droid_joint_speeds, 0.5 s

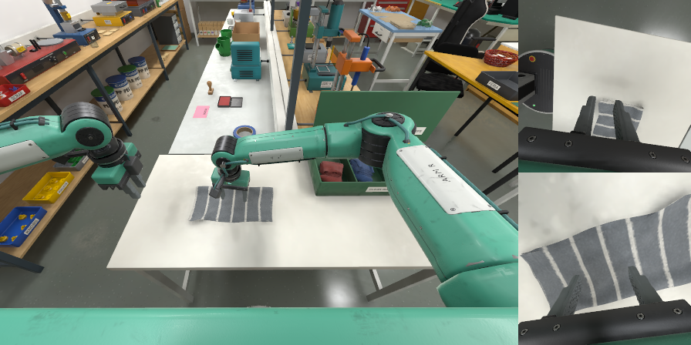R joints 84 6 -102 89 -97 77 -87, 523 88 62, 0 0 -100, 14 99 0, 68. L joints 96 71 -96 126 90 -88 -35, 456 333 197, 1 0 -100, 100 0 1, 26. Torso joints 696. Base. Head 0 49. Camera 134 2 634, 66 0 -75, 0 -100 0

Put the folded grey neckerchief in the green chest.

[-0.08, -0.07, -0.06, -0.15, -0.03, -0.06, -0.27, 0.37, 0.00, 0.00, 0.00, 0.00, 0.00, 0.00, 0.00, 0.76, 0.000, 0.000, 0.000, 0.000, 0.00, 0.00]
